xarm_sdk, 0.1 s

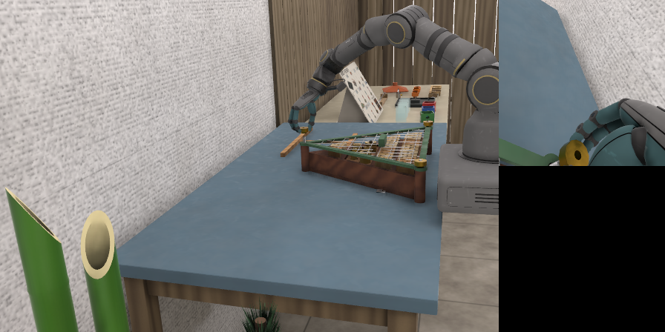R 565 -219 134, 0 0 -100, 80 60 1, 21, tips 13 23 104, 20 57 105, 5 57 105. Base. Camera 161 1293 491, 35 -89 -28, -94 -34 -8
arm.set_servo_cartesian([565.4, -218.5, 133.8, 179.6, -0.1, 127.0])
arm.set_gripper_position(226)
arm.move_thumb(12.7, 23.1, 104.2)
arm.move_index(19.7, 57.1, 104.9)
arm.move_middle(4.7, 57.2, 104.9)
base.move(0.0, 0.0, 0.0)

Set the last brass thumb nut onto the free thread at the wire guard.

arm.set_servo_cartesian([565.3, -218.7, 133.3, 180.3, 0.3, 126.9])
arm.set_gripper_position(73)
arm.move_thumb(14.8, 42.4, 97.2)
arm.move_index(18.7, 47.5, 102.2)
arm.move_middle(4.5, 47.9, 101.3)
